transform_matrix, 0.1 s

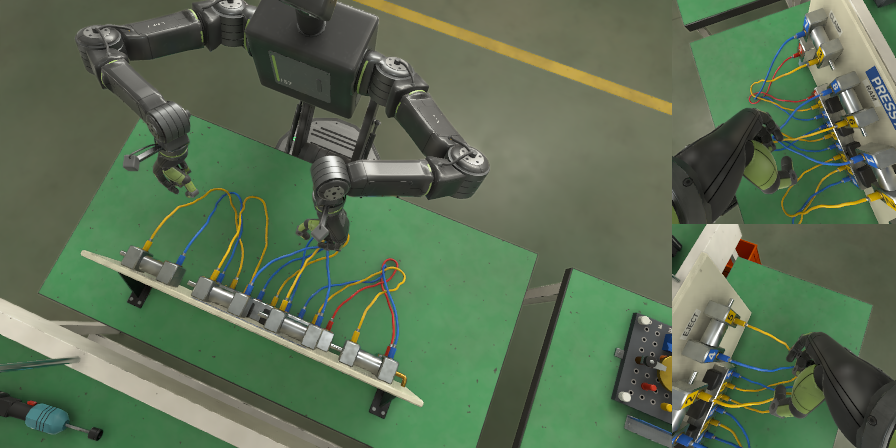R 498 -118 1135, 39 50 -77, 1 -84 -54, 24, tips 16 20 106, 16 75 107, 6 43 74, -10 41 65, -21 39 59. L 485 201 1157, 39 -52 -76, 0 -82 57, 15, tips 17 -26 106, 17 -68 108, 6 -44 74, -10 -40 66, -21 -39 59. Base. Camera 640 328 2110, -22 -9 -97, -39 92 0
right matrix: 0.921 0.007 0.389 0.498 -0.207 -0.839 0.504 -0.118 0.330 -0.545 -0.771 1.135; gripper: 0.024; thumb: 0.016 0.020 0.106; index: 0.016 0.075 0.107; middle: 0.006 0.043 0.074; ring: -0.010 0.041 0.065; little: -0.021 0.039 0.059
left matrix: 0.922 0.004 0.388 0.485 0.222 -0.825 -0.520 0.201 0.317 0.565 -0.761 1.157; gripper: 0.015; thumb: 0.017 -0.026 0.106; index: 0.017 -0.068 0.108; middle: 0.006 -0.044 0.074; ring: -0.010 -0.040 0.066; little: -0.021 -0.039 0.059
base: 0.000 0.000 0.000

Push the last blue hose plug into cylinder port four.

right matrix: 0.924 0.010 0.383 0.478 -0.204 -0.834 0.513 -0.121 0.324 -0.552 -0.768 1.145; gripper: 0.025
left matrix: 0.922 0.004 0.388 0.485 0.223 -0.825 -0.520 0.201 0.318 0.566 -0.761 1.157; index: 0.018 -0.068 0.108; ring: -0.010 -0.041 0.066
